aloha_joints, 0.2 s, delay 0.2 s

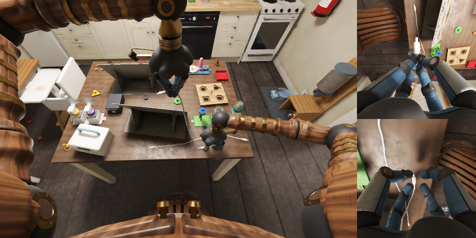R joints 58 64 -122 118 51 -77 -69, 480 -192 70, 1 0 -100, -78 63 -1, 32, tips 0 -26 179, 25 0 178, 0 26 179, -26 0 179. L joints 31 98 -79 124 -77 95 138, 497 21 518, 0 0 -100, 72 69 0, 1, tips 0 11 182, 10 1 184, 0 -9 183, -9 1 183. Torso joints 589. Base. Head 0 57. Camera 107 -1 940, 54 0 -84, 0 -100 0
[0.543, 1.713, -1.370, 2.159, -1.342, 1.656, 2.405, 0.00, 0.000, 0.011, 0.182, 0.010, 0.001, 0.184, 0.000, -0.009, 0.183, -0.009, 0.001, 0.183, 1.013, 1.123, -2.136, 2.053, 0.888, -1.342, -1.212, 0.16, 0.000, -0.026, 0.179, 0.025, 0.000, 0.178, 0.000, 0.026, 0.179, -0.026, 0.000, 0.179, 0.589, 0.000, 0.000, 0.000, 0.001, 0.999]

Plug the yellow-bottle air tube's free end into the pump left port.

[0.543, 1.719, -1.363, 2.155, -1.334, 1.660, 2.403, 0.00, 0.000, -0.008, 0.171, -0.019, 0.000, 0.168, 0.000, 0.018, 0.168, 0.018, 0.000, 0.168, 0.990, 1.112, -2.130, 2.048, 0.884, -1.349, -1.205, 0.16, 0.000, -0.025, 0.179, 0.026, 0.000, 0.178, 0.000, 0.026, 0.179, -0.026, 0.000, 0.179, 0.589, 0.000, 0.000, 0.000, -0.002, 0.999]
